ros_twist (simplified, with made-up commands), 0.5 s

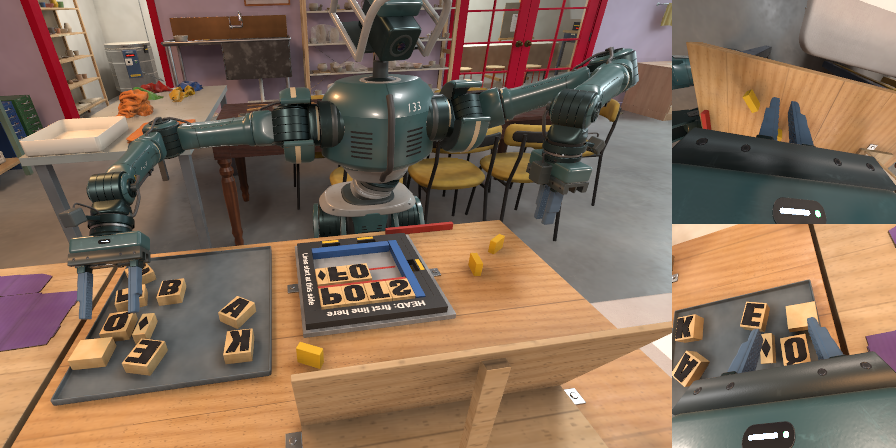R 477 -544 70, 73 4 -69, 4 -100 -1, 62. L 382 260 115, 0 1 -100, 100 2 0, 14. Base. Camera 978 -230 482, -86 10 -50, 13 99 -2

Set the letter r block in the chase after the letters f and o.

right_twist: {linear: {x: -0.008, y: -0.037, z: -0.023}, angular: {x: 0.01, y: -0.26, z: -0.10}}
right_gripper: {position: 0.062}
left_twist: {linear: {x: 0.000, y: 0.000, z: 0.000}, angular: {x: 0.00, y: 0.00, z: 0.00}}
left_gripper: {position: 0.014}
cmd_vel: {linear: {x: 0.000, y: 0.000}, angular: {z: 0.000}}
